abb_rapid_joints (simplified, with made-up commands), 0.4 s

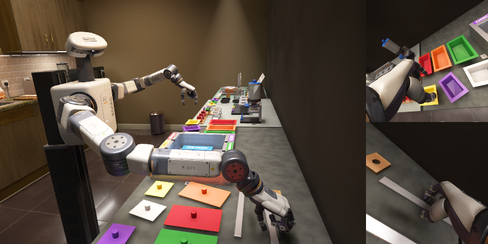R joints 68 47 -62 43 69 -50 4, 718 -530 802, 0 0 -100, 98 -19 0, 29, tips 15 25 124, 24 69 125, 6 69 125, -10 40 66, -21 39 60. L joints 82 77 -66 116 73 -76 38, 520 360 992, 0 0 -100, -100 0 0, 38, tips 15 -11 125, 15 -83 126, 6 -44 74, -10 -40 66, -22 -39 60. Torso joints 603. Base. Camera 498 -1086 1282, -2 96 -27, 100 0 -6
T_ROB_R: MoveAbsJ [67.9,47.4,-62.0,42.7,69.3,-49.7,4.4], v10, fine, tool0;
T_ROB_R: g_MoveTo 29.0;
T_ROB_R: Set_thumb [15.2,24.8,124.2];
T_ROB_R: Set_index [24.0,69.0,125.1];
T_ROB_R: Set_middle [6.4,68.6,125.3];
T_ROB_R: Set_ring [-9.8,40.3,65.9];
T_ROB_R: Set_little [-21.4,39.3,59.7];
T_ROB_L: MoveAbsJ [82.3,77.5,-66.2,115.7,72.9,-75.7,38.4], v10, fine, tool0;
T_ROB_L: g_MoveTo 37.6;
T_ROB_L: Set_thumb [14.9,-10.5,124.5];
T_ROB_L: Set_index [15.0,-82.8,125.7];
T_ROB_L: Set_middle [6.2,-43.5,73.9];
T_ROB_L: Set_ring [-10.1,-40.0,65.7];
T_ROB_L: Set_little [-21.6,-39.1,59.9];
Set_torso [603.5];
Set_base [0.0,0.0,0.0];

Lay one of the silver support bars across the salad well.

T_ROB_R: MoveAbsJ [67.3,47.0,-61.8,41.9,69.4,-48.9,4.0], v20, fine, tool0;
T_ROB_R: g_MoveTo 17.8;
T_ROB_R: Set_thumb [15.4,30.4,124.2];
T_ROB_R: Set_index [24.0,63.0,125.1];
T_ROB_R: Set_middle [6.4,61.1,125.3];
T_ROB_R: Set_little [-21.2,39.3,59.8];
T_ROB_L: MoveAbsJ [82.3,77.4,-66.2,115.6,72.9,-75.8,38.4], v10, fine, tool0;
T_ROB_L: g_MoveTo 37.4;
T_ROB_L: Set_thumb [14.8,-10.6,124.5];
T_ROB_L: Set_index [15.0,-82.6,125.7];
T_ROB_L: Set_middle [6.2,-43.5,74.0];
T_ROB_L: Set_ring [-10.1,-40.1,65.8];
T_ROB_L: Set_little [-21.0,-39.1,59.1];
Set_base [0.0,0.2,0.0];
